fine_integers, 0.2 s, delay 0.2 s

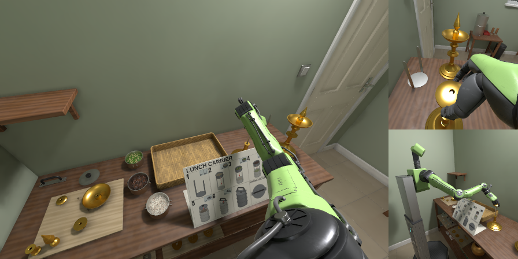R 494 -677 270, 36 -23 -90, -54 -84 0, 39, tips 15 10 125, 14 82 125, 7 45 63, -10 43 56. Base. Head -33 40. Camera 122 -48 802, 64 -42 -64, -55 -84 0
49361,-67695,26983,28320,-8293,6371,3852,1504,987,12456,1448,8203,12541,654,4475,6282,-1023,4327,5576,0,0,0,-5771,6986

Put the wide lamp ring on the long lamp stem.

49365,-67619,20871,28835,-7079,6463,2300,1801,4309,11841,1861,5019,11859,651,4477,6274,-1022,4335,5578,-3,0,-1,-5764,6991
